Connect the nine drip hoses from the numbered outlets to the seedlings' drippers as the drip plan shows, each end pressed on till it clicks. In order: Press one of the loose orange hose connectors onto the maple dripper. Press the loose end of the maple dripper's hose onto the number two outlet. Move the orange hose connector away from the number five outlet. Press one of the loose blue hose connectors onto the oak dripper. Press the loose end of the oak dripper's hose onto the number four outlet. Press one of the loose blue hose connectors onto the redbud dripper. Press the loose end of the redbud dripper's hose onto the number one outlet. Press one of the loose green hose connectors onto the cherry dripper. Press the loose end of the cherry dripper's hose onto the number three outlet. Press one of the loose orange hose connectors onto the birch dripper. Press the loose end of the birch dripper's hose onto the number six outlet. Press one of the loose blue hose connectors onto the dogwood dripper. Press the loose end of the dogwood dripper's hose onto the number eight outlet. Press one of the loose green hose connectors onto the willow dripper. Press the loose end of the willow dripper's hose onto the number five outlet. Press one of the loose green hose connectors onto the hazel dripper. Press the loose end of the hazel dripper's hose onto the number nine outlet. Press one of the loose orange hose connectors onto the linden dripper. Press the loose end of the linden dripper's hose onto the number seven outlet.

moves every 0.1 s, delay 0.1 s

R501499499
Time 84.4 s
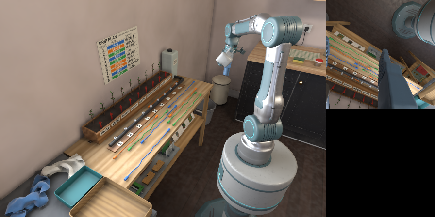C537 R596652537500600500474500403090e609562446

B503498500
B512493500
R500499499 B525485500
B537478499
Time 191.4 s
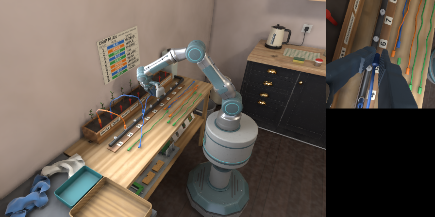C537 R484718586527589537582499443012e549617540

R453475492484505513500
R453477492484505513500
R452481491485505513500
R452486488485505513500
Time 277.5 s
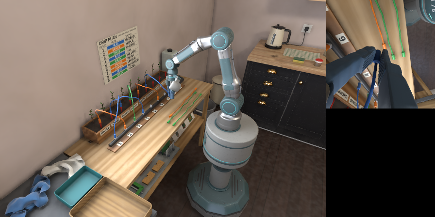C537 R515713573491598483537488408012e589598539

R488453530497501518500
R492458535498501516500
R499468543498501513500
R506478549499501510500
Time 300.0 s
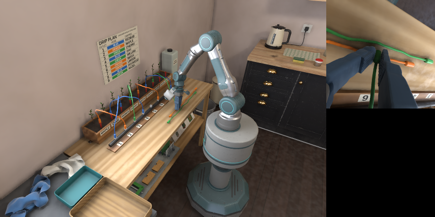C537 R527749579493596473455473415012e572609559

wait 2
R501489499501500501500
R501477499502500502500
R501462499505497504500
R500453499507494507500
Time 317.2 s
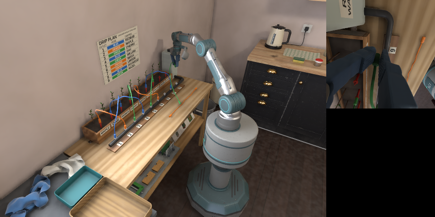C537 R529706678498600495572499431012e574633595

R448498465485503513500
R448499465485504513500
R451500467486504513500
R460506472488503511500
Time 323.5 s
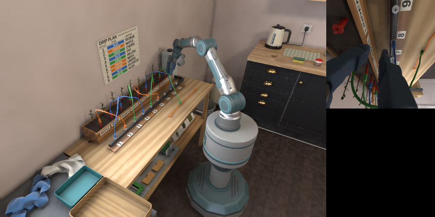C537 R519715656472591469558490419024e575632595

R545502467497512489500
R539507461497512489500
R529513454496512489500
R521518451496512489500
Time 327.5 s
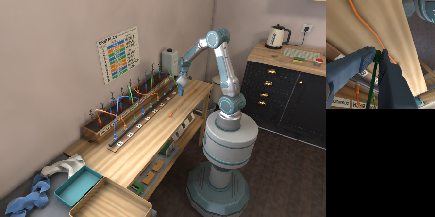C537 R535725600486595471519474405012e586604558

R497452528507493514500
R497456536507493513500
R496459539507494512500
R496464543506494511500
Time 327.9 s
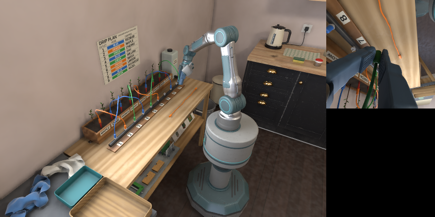C537 R534709612473594477531486406012e592601555

R497469546505495510500
R500482550504496508500
R502495552503498505500
R501512550
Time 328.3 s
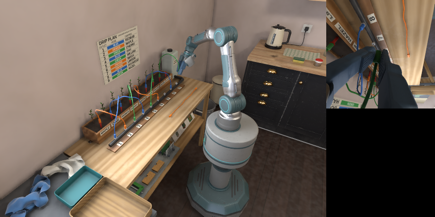C537 R533699631463591481538496408012e593603561

R500524547501500501500
R497534542
R496538538
R496540532
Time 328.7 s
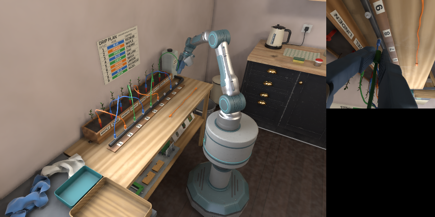C537 R533709650462590481539497408012e589613578

R496539527
R497535519
R498529512
R500524505
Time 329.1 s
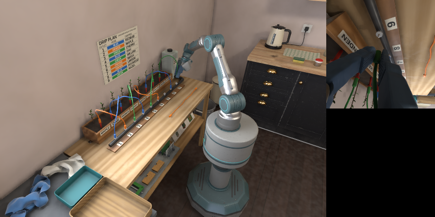C537 R531726661462590481539497408012e585625593

R500519502
R500512500
hold
hold
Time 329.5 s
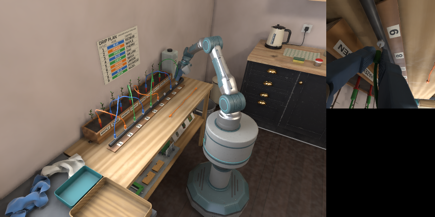C537 R531731662462591482539498408012e584628595

hold
R501498499
hold
hold
R501498498
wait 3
R501499499501500500500
R502501499
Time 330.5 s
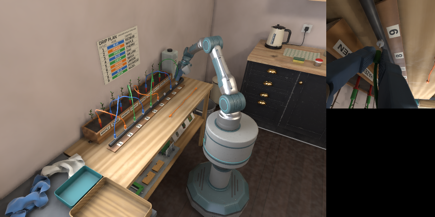C537 R531731662462591482539498408012e584627595

R502503499502500500500
R502504499
R502504498
R501504499
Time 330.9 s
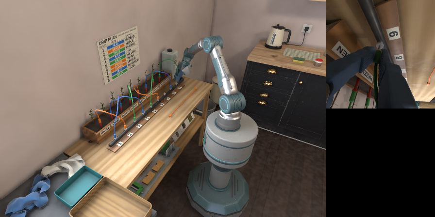C537 R531733662462591484539500408012e584627594

R501504499
R501504499
R501504498
R501504499
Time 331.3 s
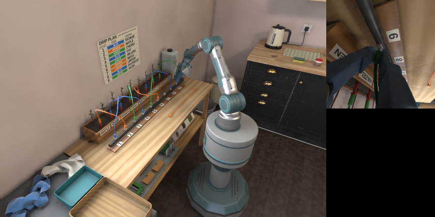C537 R532735662462591484539500408012e584628595

R501505500501500500500
R501505500
R501506500
R501507500500500500500
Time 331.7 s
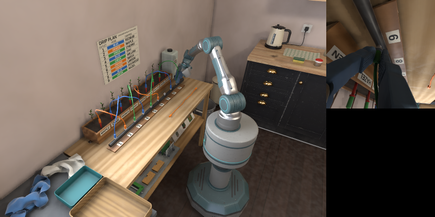C537 R531737662461591484539500408012e584629596

R501509500
R501508499
R501499499
hold
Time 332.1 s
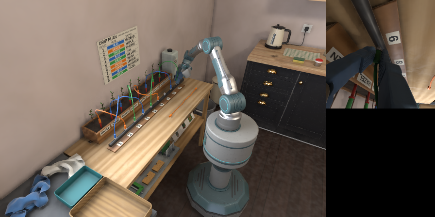C537 R531738662461591484539500408012e584630596

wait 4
R501497500
R501496500
hold
hold
R501498499500500500500
hold
hold
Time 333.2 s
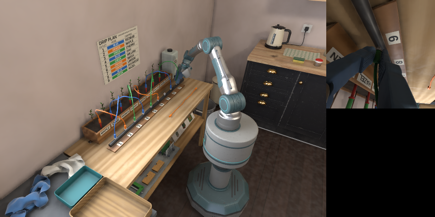C537 R531738662461591483539500408012e584629596

hold
R501498499500500500515
R501498499500500500512
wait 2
R504497500
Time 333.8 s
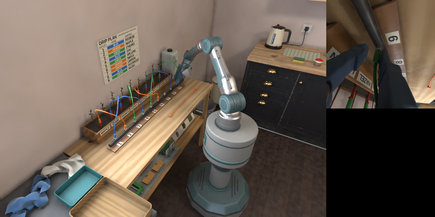C537 R532738662462591483539499408024e584629596

R512493503501500500500
R521490505502500499500
R525490505504498495500
R525493502507496491500
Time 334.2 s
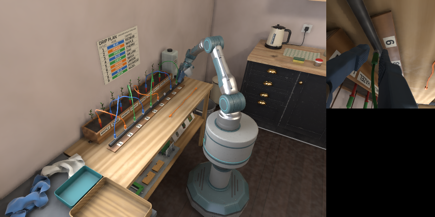C537 R537735663463591485539501408024e586628596

R522494500510494488500
R519495497511493486500
R517496497512493484500
R517496497512493484500
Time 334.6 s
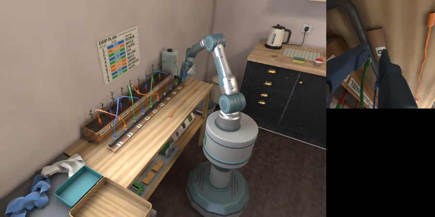C537 R546734664479598495547505412024e587623590

R517495498512493484500
R518495498512493484500
R517495498512493484500
R517495497512493484500
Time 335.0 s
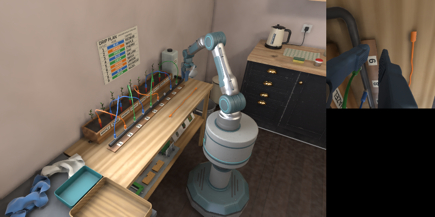C537 R554732663503599513558508419024e584617582

R517495497512493484500
R518495497512494484500
R518495497512494484500
R517495496512493484500
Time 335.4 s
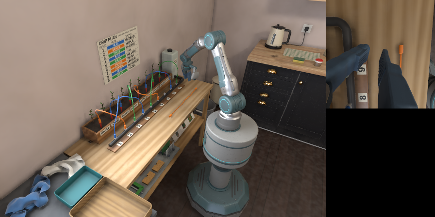C537 R561731663523593530567508426024e582613576

R517496495511493484500
R517497495511493485500
R516497495512494485500
R516497494512493484500
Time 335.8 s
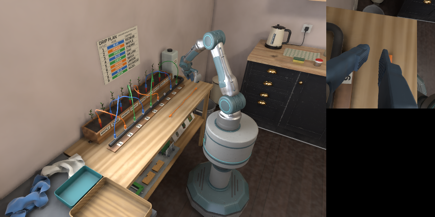C537 R566730661535582545575504434024e580612573

R515498494512493484500
R515499494512493484500
R515502494512494485500
R514508495512494485500
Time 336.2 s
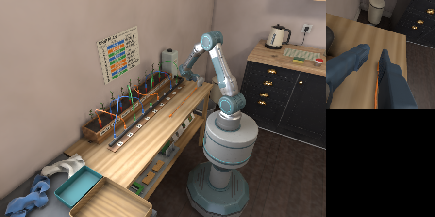C537 R573730659547562563581497442024e575614572

R512517495510494487500
R508523496508495489500
R505523497506497492500
R503518498504498495500
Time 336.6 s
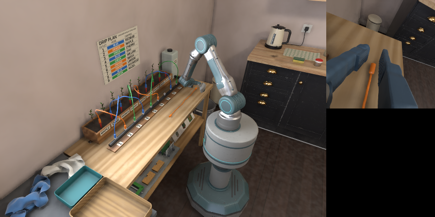C537 R576739658551546573584490447024e567623579

R502509498
hold
hold
R501503498499501501494
R502509498
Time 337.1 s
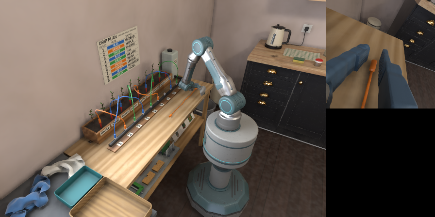C537 R576741658551544574585490448024e565625581

R502512498
R502511498500501500500
R501508497
R501506498
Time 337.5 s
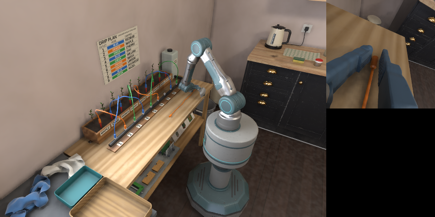C537 R577746657552545573584490446018e563629584

hold
R501500499
R501499499500500500482
hold
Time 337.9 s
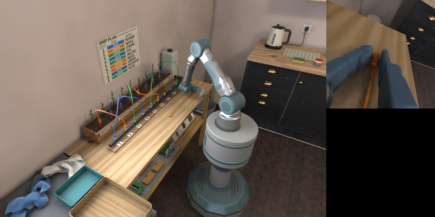C537 R577748657552545573584490446018e563629584

hold
hold
hold
hold
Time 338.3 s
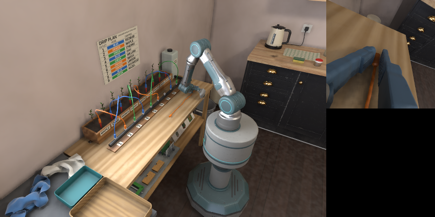C537 R577748657552545573584490446012e563629584

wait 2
R501490500
R502478502499501502500
R504464509497503506500
R506457516495506510500
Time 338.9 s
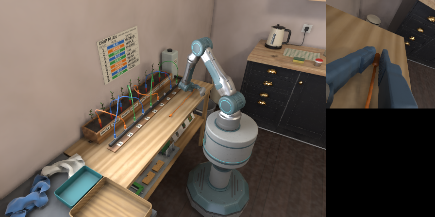C537 R578740658552548571583491445012e568623580

R507452523494508513500
R507451525493509515500
R507451526493510516500
R507451526493510516500
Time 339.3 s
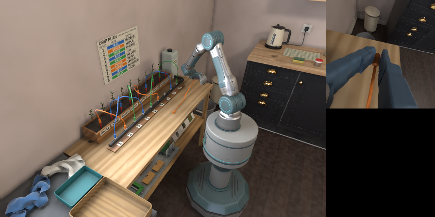C537 R581721669549564559576502435012e582611573

R507451527493509516500
R507451526493509516500
R505452524492510516500
R502455522492510516500
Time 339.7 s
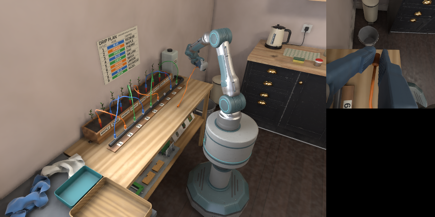C537 R583701679540580545565510425012e590608571

R495462518492510516500
R489470512493509516500
R480478505493509516500
R474485499492510516500
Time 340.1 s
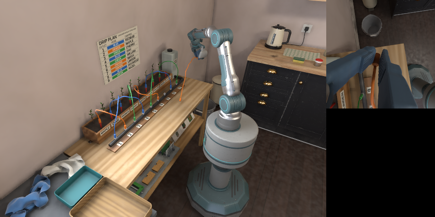C537 R579689685525592531551514415012e592611577

R466494493492510516500
R460502488492510516500
R454508483492510517500
R450512480492510517500
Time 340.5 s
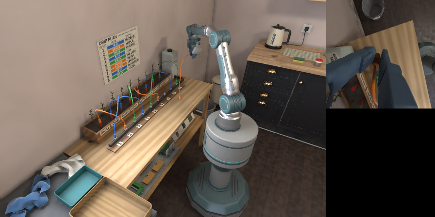C537 R563689682508598518535514407012e590615581

R449514479492510517500
R448514478492510517500
R448515479492510517500
R448515480492510517500
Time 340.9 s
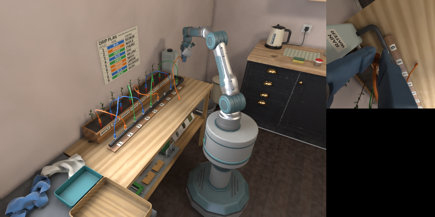C537 R544694675489599508521510403012e587616582

R448515483491510517500
R448514489491510517500
R449515501492510517500
R453517511493509516500
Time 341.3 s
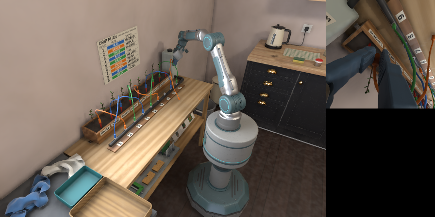C537 R520701670465594499504500400012e581621586

R465520516495507512500
R478523515497505508500
R489523509499503504500
R496521503500502502500
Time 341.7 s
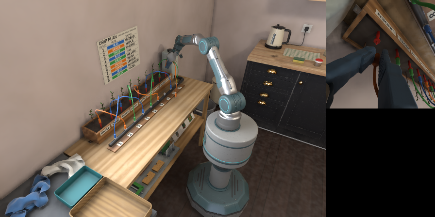C537 R509709676454589496498495400012e578629593

R499512500
hold
hold
hold
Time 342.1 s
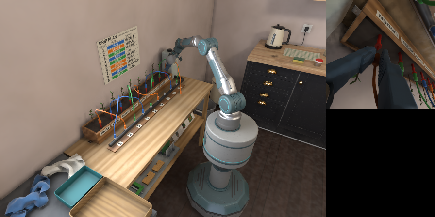C537 R508713677453588497496495400012e577631595

hold
hold
hold
hold
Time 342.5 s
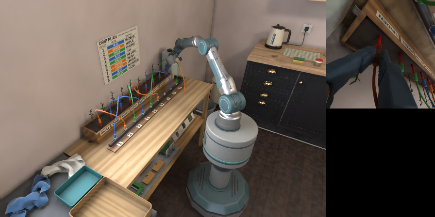C537 R508713677453588497496495400012e577631595

hold
hold
hold
R502500499
R502502499499500500500
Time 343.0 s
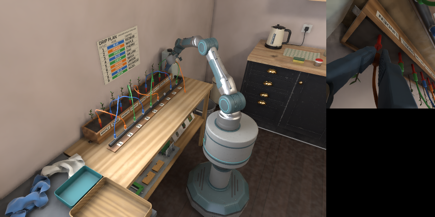C537 R508714677453588497496495400012e577631595

R502504499
R501504499
R501504499
R501504498
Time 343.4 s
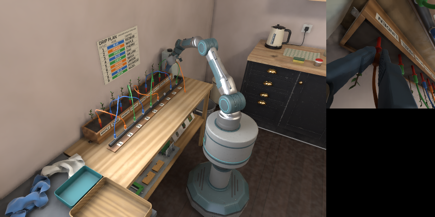C537 R509716677453588496496494400012e577632596

R501504498
R501504498
R501505499
R501506499500500499500
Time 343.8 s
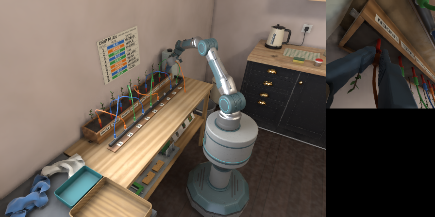C537 R509717677453588497496494400012e577632596

R501507499
R501508499
R501510499
R501510499
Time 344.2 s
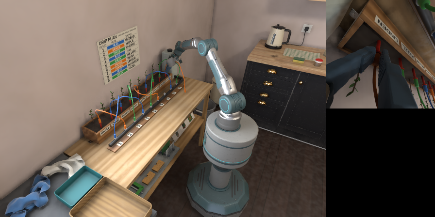C537 R509719677453588497497494400012e577633597

R501511499
R500499499500500500500
R501499499499500499500
hold
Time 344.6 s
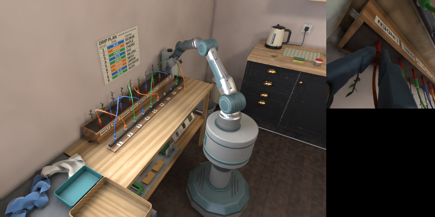C537 R509719677453588497497494400012e577633597

hold
hold
hold
R501498499
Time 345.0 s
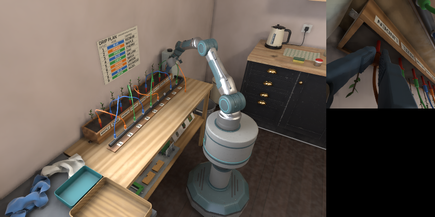C537 R509719677453588496497494400012e577633596

R501497499500500499500
R501496499
hold
hold
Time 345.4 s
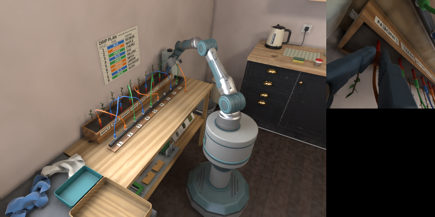C537 R509719677454589496497494400012e577633596

R501498498
hold
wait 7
R501498499500500500515
R501498499500500500512
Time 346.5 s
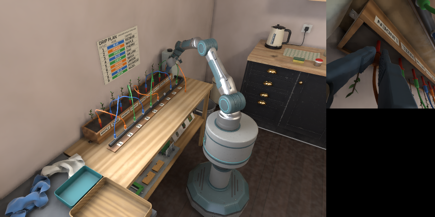C537 R509719677454589496497494400012e577633596

hold
hold
hold
hold
R504497498
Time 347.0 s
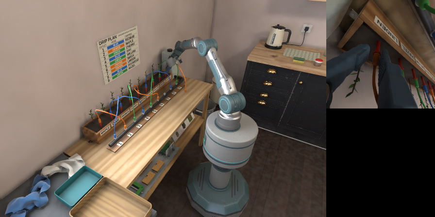C537 R509719677454589496497494400024e577633596

R512494498
R521489498500500501512
R528484498
R534485499
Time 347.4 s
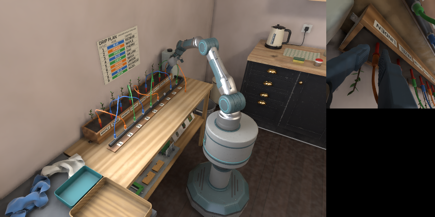C537 R514716676453588496497494400024e581629595

R541490498501500500500
R546500495
R547510490500501501500
R546519486
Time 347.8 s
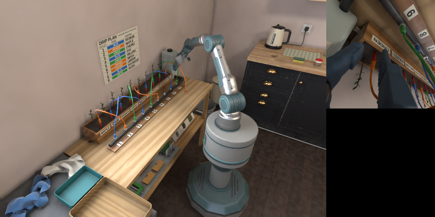C537 R531714675453588497496495400036e590623592

R545524485500500500500
R543524483
R542524480500500500500
R538522474501501501500
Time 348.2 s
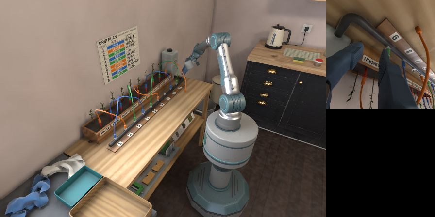C537 R547723670452588498496495400036e596620590

R531521466501502502500
R519518458502502502500
R507514453502502503500
R497513455502501503500
